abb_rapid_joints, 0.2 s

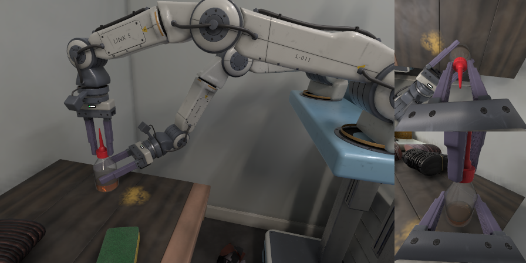R joints -25 81 71 152 50 13, 892 197 748, 66 71 -25, 73 -68 0, 59. L joints 0 68 41 0 71 -78, 885 189 816, 0 0 -100, 98 22 0, 30. Torso joints 635. Camera 531 640 1099, 19 -90 -39, -97 -23 4
T_ROB_R: MoveAbsJ [-25.0,81.4,70.6,151.8,50.4,13.2], vmax, fine, tool0;
T_ROB_R: g_MoveTo 59.4;
T_ROB_L: MoveAbsJ [0.5,68.4,41.0,0.2,70.7,-77.9], vmax, fine, tool0;
T_ROB_L: g_MoveTo 30.0;
Set_torso [635.0];

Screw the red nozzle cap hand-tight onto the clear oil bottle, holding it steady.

T_ROB_R: MoveAbsJ [-24.9,81.4,70.6,151.7,50.5,13.3], vmax, fine, tool0;
T_ROB_R: g_MoveTo 50.0;
T_ROB_L: MoveAbsJ [0.5,68.7,40.6,0.1,70.8,-111.9], vmax, fine, tool0;
T_ROB_L: g_MoveTo 20.0;
